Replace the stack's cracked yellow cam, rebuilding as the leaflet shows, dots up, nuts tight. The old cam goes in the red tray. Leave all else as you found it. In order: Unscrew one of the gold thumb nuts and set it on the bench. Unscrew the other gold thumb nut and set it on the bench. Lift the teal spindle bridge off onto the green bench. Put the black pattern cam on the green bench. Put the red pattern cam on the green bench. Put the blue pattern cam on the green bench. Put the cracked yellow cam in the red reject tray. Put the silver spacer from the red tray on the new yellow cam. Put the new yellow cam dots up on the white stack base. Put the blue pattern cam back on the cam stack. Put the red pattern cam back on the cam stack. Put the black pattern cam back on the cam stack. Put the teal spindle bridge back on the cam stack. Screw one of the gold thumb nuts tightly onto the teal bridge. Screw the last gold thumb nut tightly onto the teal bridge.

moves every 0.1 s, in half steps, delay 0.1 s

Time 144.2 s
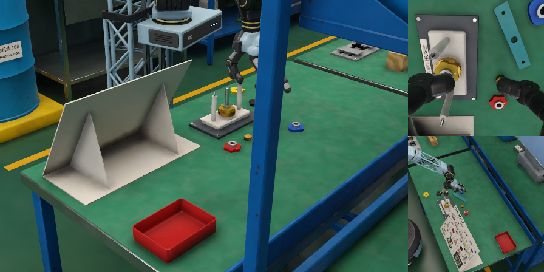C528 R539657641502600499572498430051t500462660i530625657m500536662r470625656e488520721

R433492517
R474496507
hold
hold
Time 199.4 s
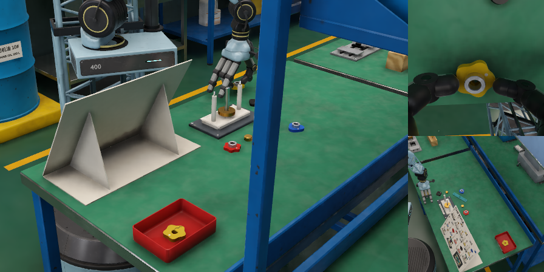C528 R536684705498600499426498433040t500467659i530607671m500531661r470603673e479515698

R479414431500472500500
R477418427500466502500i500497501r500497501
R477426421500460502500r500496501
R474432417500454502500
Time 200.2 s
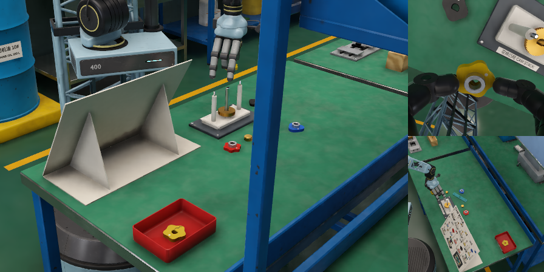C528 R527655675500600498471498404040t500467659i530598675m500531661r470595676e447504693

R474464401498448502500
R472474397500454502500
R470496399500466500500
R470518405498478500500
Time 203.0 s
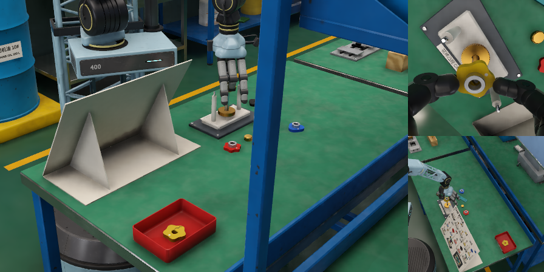C528 R524661644502600501518501402040t500467659i530595676m500531661r470594676e450508676

R500546500
R500544500
R500542502500500500500t500517491m500476489
R500542502
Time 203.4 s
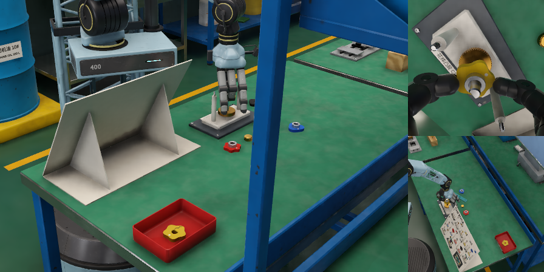C528 R524669644502600501518501402040t500467659i530595676m500531661r470594676e455511672

R500542500
R500538500
R500528500
R500514500
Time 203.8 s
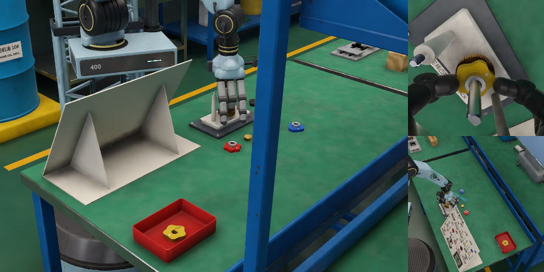C528 R524678644502600502518501402040t500468659i530595676m500531661r470594676e460514668

R500506500
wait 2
Rt500509496m500487495
R500500500500502500500t500499500m500499500
Rm500501500
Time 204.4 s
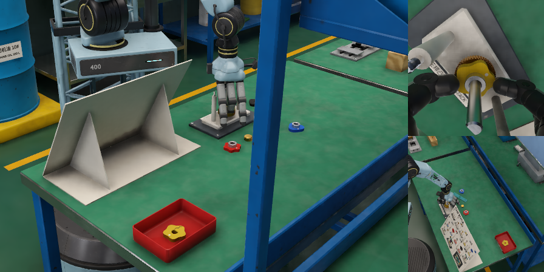C528 R524679644502600501518501402040t500468659i530595676m500531661r470594676e461515667

R500500500500500500500t500499500
Rt500498500m500502500
R500494500m500502500
R500478500t500495501i500513493m500505502r500514493
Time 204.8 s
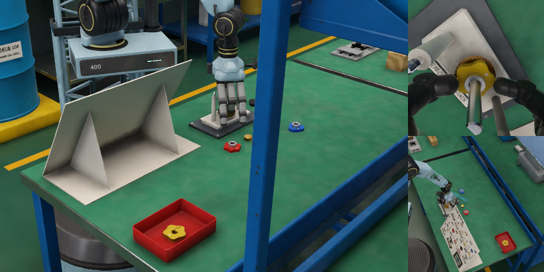C528 R525679644502600501517501401042t500467659i530595676m500532661r470594676e461515667

R500462500i500517491m500504501r500520489
R500448500i500517490r500520488
R500442500i500515490r500515489
R500440500i500513490r500511491
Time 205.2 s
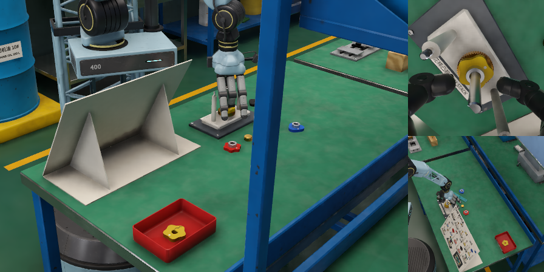C528 R525672644502600501517501401050t500463660i530610668m500536662r470612667e457512671

R502440500i500510492r500508493
R518444495i500506495m500499500r500505496
R540454492r500503498
R573474485500498502500
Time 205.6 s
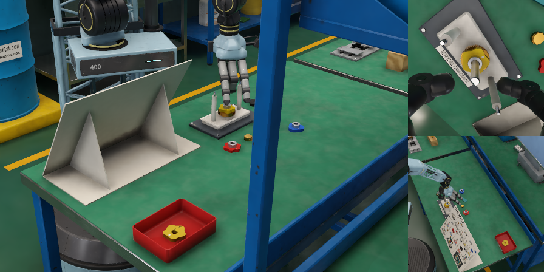C528 R526660644502600501517500401051t500462660i530623658m500536662r470623658e451508677

R599494480
R613514477498496502500
R613528479498494500500
R607540481498490498500e580556451
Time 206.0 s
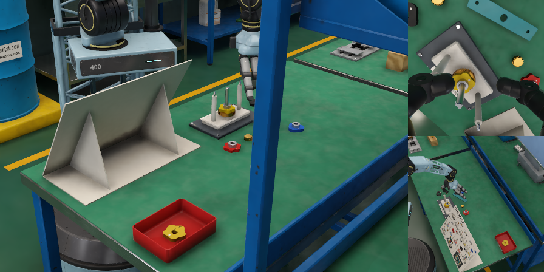C528 R544658640501600501518501402051t500462660i530625657m500536662r470625657e461513671

R603550482498488498500e580560453
R597560482496488498500e582564459
R593568484496490498500
R579576485
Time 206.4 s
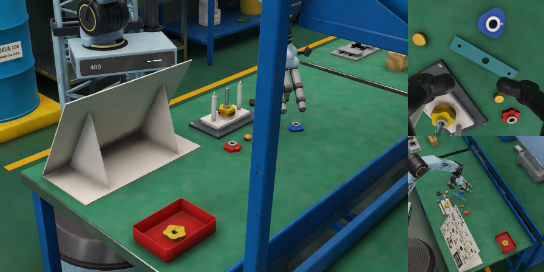C528 R565667636500600500526500403051t500462660i530625657m500536662r470625657e478526661

R565576485498498498500
R538552490
hold
hold
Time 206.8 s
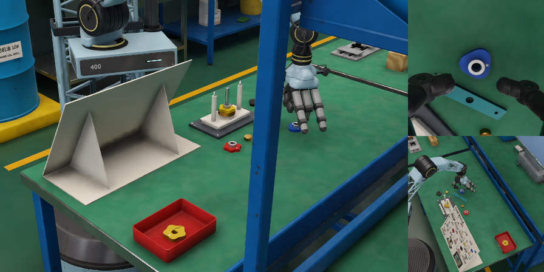C528 R579681634500600499528499404051t500462660i530625657m500536662r470625657e492539656

hold
R502518504
R502534506
R500542506
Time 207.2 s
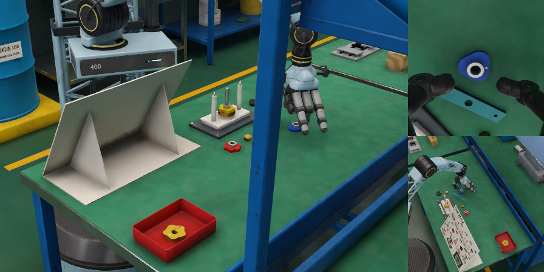C528 R579682634501600499528498404051t500462660i530625657m500536662r470625657e492539657

R500534502
R498524500
R500516500
R500508500
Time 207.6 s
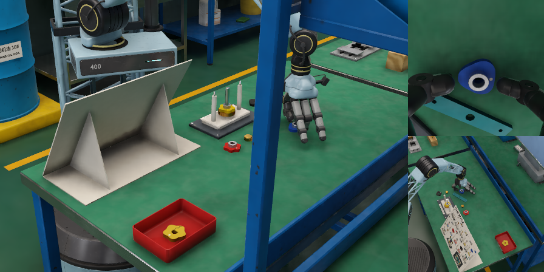C528 R579689634501600499528498404051t500462660i530625657m500536662r470625657e495542656

hold
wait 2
Rt500502498m500499498
Rt500505498m500495498
hold
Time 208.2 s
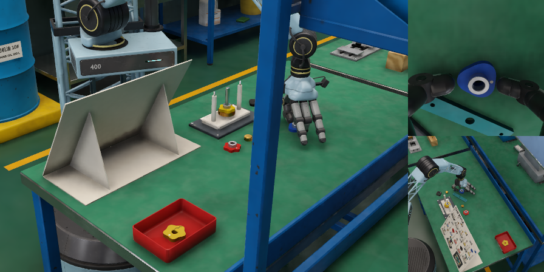C528 R579690634501600499528498404050t500462660i530625657m500535662r470625657e496543656

Rt500504499
Rm500495500
Rm500495500
R500500498t500503500m500499500
Rt500506499i500497502m500496498r500498501
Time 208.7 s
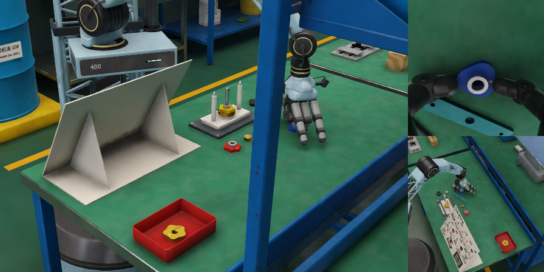C528 R579690634501600499528498404041t500466658i530625657m500530660r470625657e496543656

R500500500i500495504r500497502
Ri500494505m500495498r500497502
R500498500t500505498m500493497r500494505
R500490500t500506498i500495504m500492497r500495504
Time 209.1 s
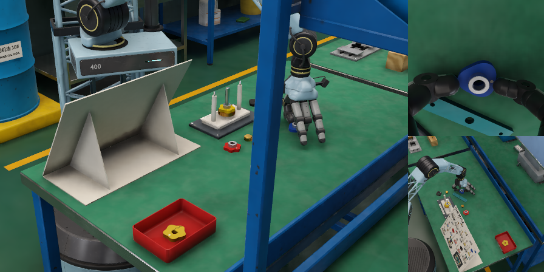C528 R579690634501600499528498404040t500468658i530620660m500531660r470622659e496543656

R498480500i500495504m500491497r500495504
R494464500498498500500i500495504m500490496r500495504
R484450501500496500500t500507497i500496503m500489496r500495504
R462430502500488500500
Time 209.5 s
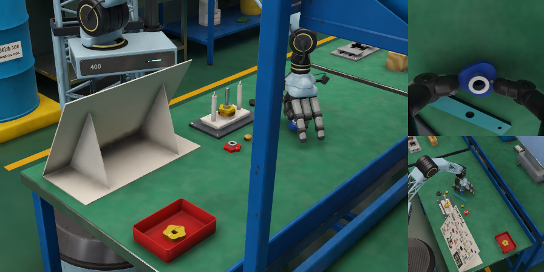C528 R579686634501600498529498404040t500468658i530615665m500531660r470616664e494541657

R438416501500482500500t500508496i500497502m500488495r500496503
R422414505500478500500
R414420508500474500500t500509496i500496502m500486494r500497502
R410426508502468502500e403440514
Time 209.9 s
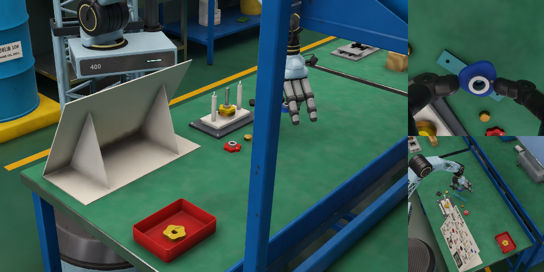C528 R568671635502600498539497408040t500468658i530611667m500531660r470611668e481528660

R408428508502462502500t500510496i500497502m500485494r500498501
R402436506502464502500i500497502m500484494r500497501
R398444508502470502500t500511495i500497502m500483493r500497502
R392458511502476502500i500497502m500482493r500496502
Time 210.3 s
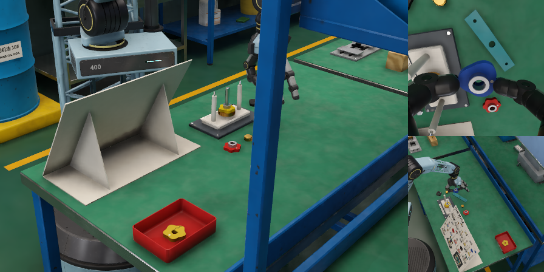C528 R550657636503600498560497420040t500468658i530608670m500531660r470608669e461516665

R388470511502482502500
R390486513500486502500t500512495i500497502m500481492r500496502
R400498512500490502500
R436502509t500513494i500497502m500479491r500497502
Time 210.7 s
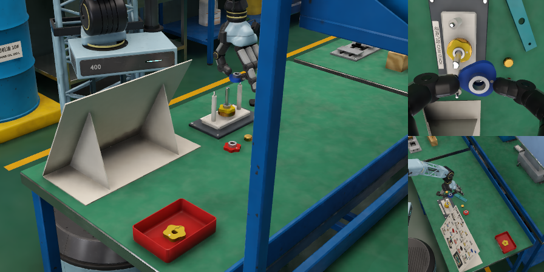C528 R527650639503600498571496430040t500468658i530604672m500531661r470604672e444507676

R474502503
Rt500514494i500498501m500478490r500497502
hold
R504502502t500515493i500498501m500476489r500497501
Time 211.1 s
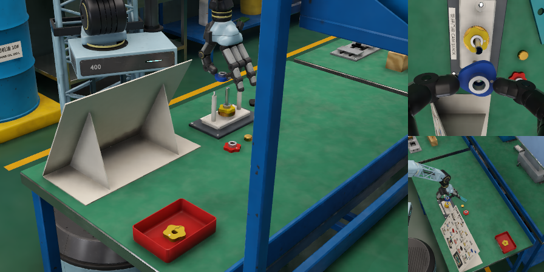C528 R519651640503600498573497431040t500468659i530602673m500531661r470601674e440505680

R517514515500500502500t500516492i500497501m500476488r500497501
R531530529r500497501
R529538527500500502500i500497501r500497501
R515534515i500497501
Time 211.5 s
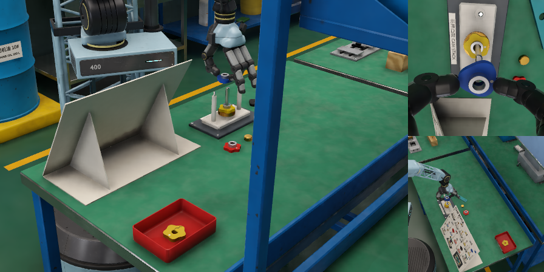C528 R522654643502600499573498431040t500468659i530598675m500531661r470597675e443506677

R502520504
R500508502
hold
hold
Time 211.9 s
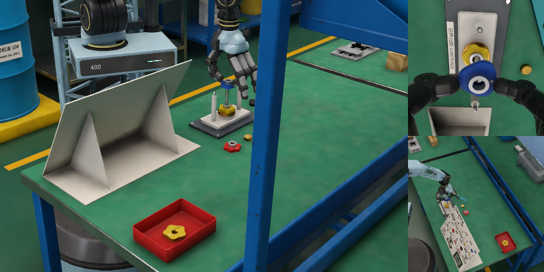C528 R524658645501600499573498431040t500468659i530595676m500531661r470595676e446508674

R498502500
R498506500
R498508500
R500508500
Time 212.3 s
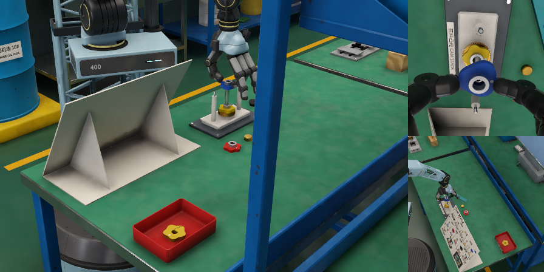C528 R524659645501600499573498431040t500468659i530595676m500531661r470595676e447508674

R500506500
R500506500
R500506500
hold
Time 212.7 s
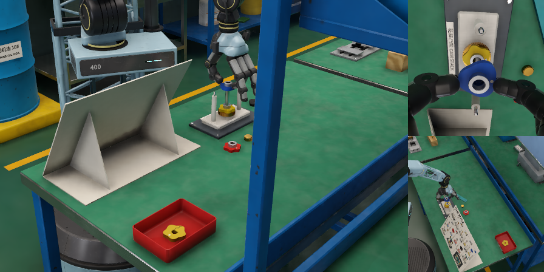C528 R524660645501600499573498431040t500468659i530595676m500531661r470595676e447508673

hold
hold
R500516502
R500534502
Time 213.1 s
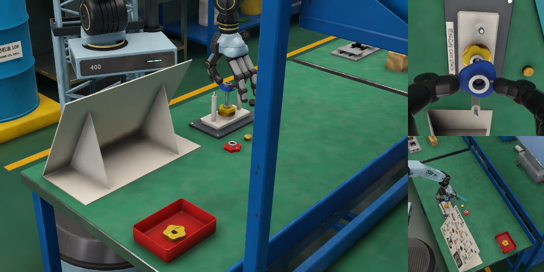C528 R524661645501600499573498431040t500468659i530595676m500531661r470595676e448509673

R500544502
R502544502
R500540502
R500536502
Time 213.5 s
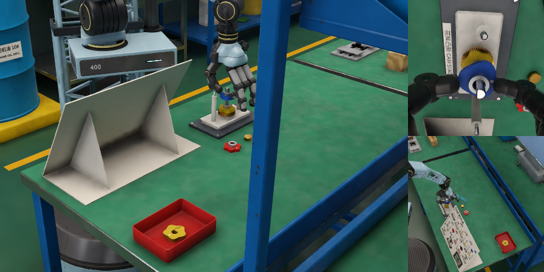C528 R524669645501600499573498431040t500468659i530595676m500531661r470595676e452511669

R500526502
R500516502
R500508502
hold
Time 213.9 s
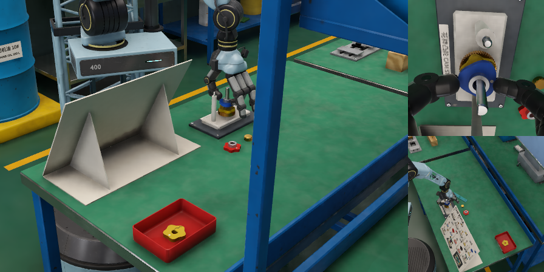C528 R524674645501600499573498431040t500468659i530595676m500531661r470595676e455513666

hold
Rt500508496m500487495
Rt500499500m500499500
Rm500501500
hold
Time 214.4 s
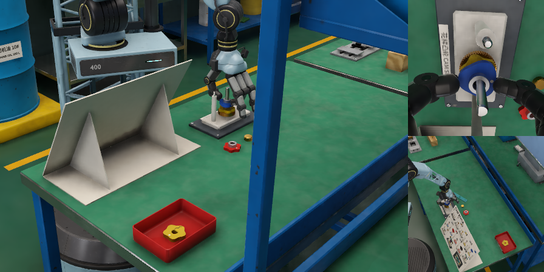C528 R524674645501600499573498431040t500468658i530595676m500531661r470595676e455513666

R500498500t500498500m500502500
R500494500m500502500
R500480500t500494502i500507497m500505503r500507497
R500464500i500518490m500503502r500518490
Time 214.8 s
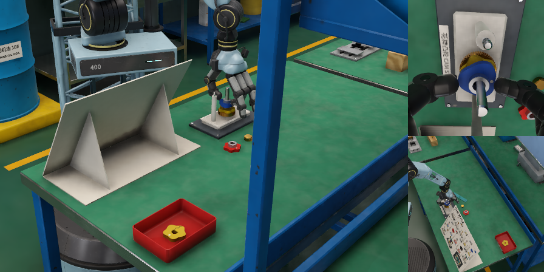C528 R524674645501600499573498431043t500467658i530595676m500533661r470595676e455513666

R500450500t500496501i500520488m500502501r500520489
R500444498i500518488r500519488
R500442498i500513491r500513490
R502444490500498502500i500509493r500508493
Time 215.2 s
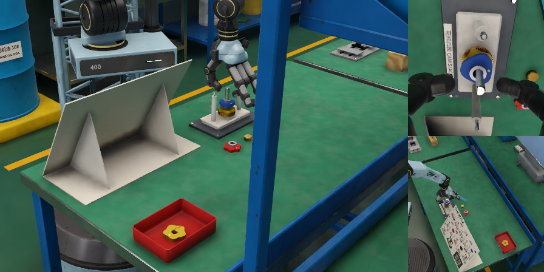C528 R524665645502600498573498431050t500462660i530615665m500536662r470616664e450510671

R504454456500488502500r500504496e478496491
R508470416502478500500r500503497e486510459
R507496390502470500500i500502498e497524434
R507518390502464500500i500501499e507532422
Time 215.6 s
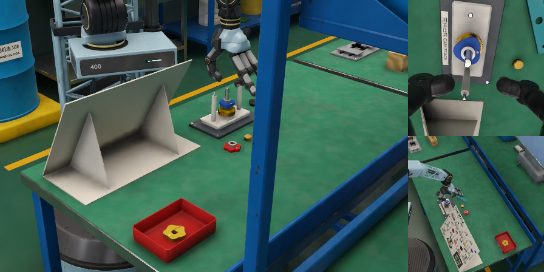C528 R525655636501600499578498437051t500462660i530623658m500536662r470619662e445509671

R508538398500462500500r500503497e512540413
R506552402500466500500r500503497e514546411
R504568410498470500500r500503497
R503578420498474500500
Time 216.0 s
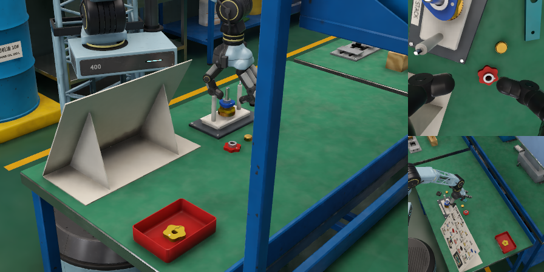C528 R526662615501600501591499459051t500462660i530624657m500536662r470617664e447517653

R501586436498478498500r500505496
R502584450498482498500
R501554472498488498500
R500522492r500505496
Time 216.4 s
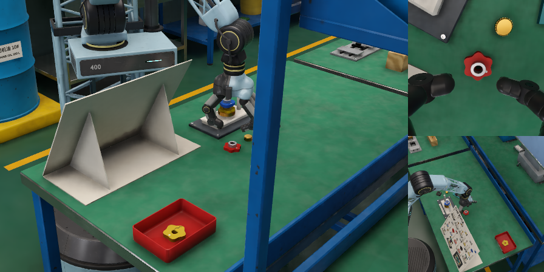C528 R527678601501600501597499474051t500462660i530624657m500536662r470618663e451528637

Rr500505496
hold
R502504500t500502498m500499498
R502518502t500504499i500499501m500495498r500501499
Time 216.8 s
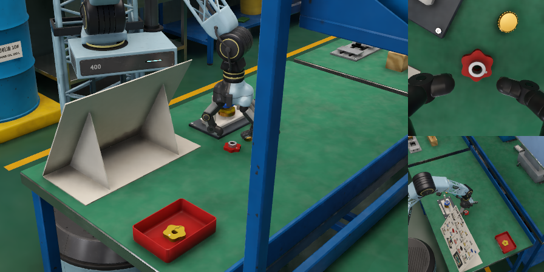C528 R527681600502600500597498477051t500462660i530624657m500536662r470623659e452530636

R504534504t500501498i500501500m500499498r500502498
R504540504t500504499i500498501m500494498r500501499
R502534502t500500499i500500499m500501499r500503497
R498526502t500499500i500501499m500502500
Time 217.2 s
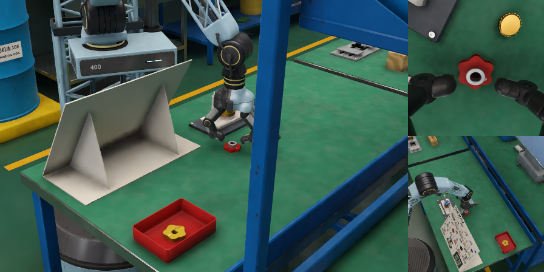C528 R528686600502600500597498476045t500464658i530624657m500533660r470622659e455533633

R498518500
hold
hold
hold
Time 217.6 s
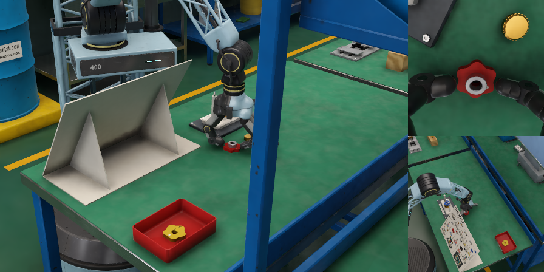C528 R528690600502600500597498477047t500464658i530623659m500534660r470622659e457535632

Rt500503500i500502498m500497500r500503497
Rt500506500m500493500
Rt500509500m500490500
Rt500502499i500502498m500496499r500503497
Rt500506498i500499500m500490496r500500499
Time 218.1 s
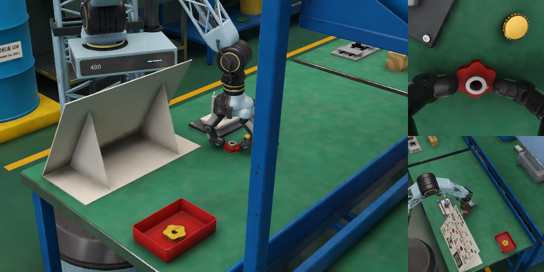C528 R528690600502600500597498477039t500468658i530623659m500530660r470622660e457535632

Rt500511495i500496503m500481491r500497502
Rt500515493i500493506m500476488r500494505
Ri500494505r500494504
Rt500516493i500495503m500475488r500496503
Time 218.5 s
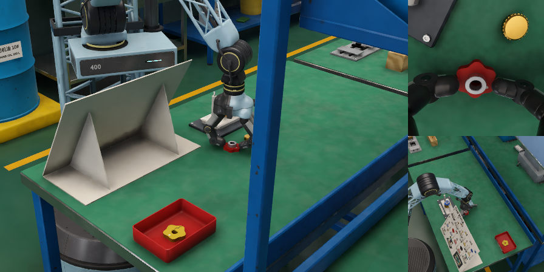C528 R528690600502600500597498477038t500468658i530615665m500529660r470615665e457535632

Ri500496503r500496503
R500496500i500496502r500494504
R500488500i500494504r500497502
R500478502i500496502
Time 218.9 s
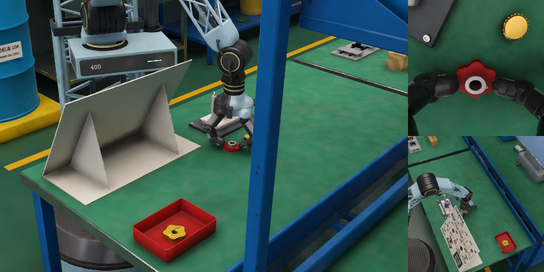C528 R528690600502600500597498477038t500468659i530610669m500529660r470610669e457534632

R500466502i500495503m500476488r500498501
R500448510
R499426526500502500500i500496502
R498410544r500497502
